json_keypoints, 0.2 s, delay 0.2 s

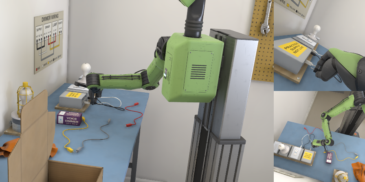R 345 -575 60, 0 -28 -96, -34 -90 27, 6, tips 14 35 124, 23 56 125, 6 57 125, -10 43 56. Base. Camera 522 1234 701, -21 -93 -30, -98 20 9
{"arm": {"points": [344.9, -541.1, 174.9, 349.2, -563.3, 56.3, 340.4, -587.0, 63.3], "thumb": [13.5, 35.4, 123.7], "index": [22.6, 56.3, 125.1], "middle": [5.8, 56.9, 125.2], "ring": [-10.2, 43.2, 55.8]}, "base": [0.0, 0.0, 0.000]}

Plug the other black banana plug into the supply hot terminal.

{"arm": {"points": [365.6, -554.9, 161.6, 371.8, -574.0, 42.8, 364.9, -592.3, 47.1], "thumb": [16.7, 59.8, 113.7], "index": [20.6, 43.4, 120.0], "middle": [5.2, 43.9, 119.0], "ring": [-10.2, 43.3, 55.8]}}
